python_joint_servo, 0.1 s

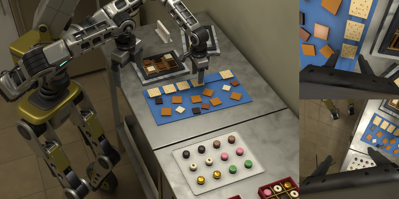R joints 136 4 -105 70 136 -97 63, 403 22 315, 0 0 -100, 0 100 0, 110. L joints -46 126 24 90 117 -65 68, 452 409 49, 0 -1 -100, -80 60 0, 58. Torso joints 399. Base. Camera 1203 -875 1329, -45 57 -69, 81 59 -4
right.servo_j([2.372, 0.071, -1.825, 1.223, 2.376, -1.697, 1.098])
right.gripper.move(0.110)
left.servo_j([-0.806, 2.193, 0.415, 1.562, 2.046, -1.127, 1.184])
left.gripper.move(0.058)
torso.move(0.399)
base.move(0.000, 0.000, 0.000)

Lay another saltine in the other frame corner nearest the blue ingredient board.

left.servo_j([-0.813, 2.193, 0.416, 1.560, 2.045, -1.120, 1.183])
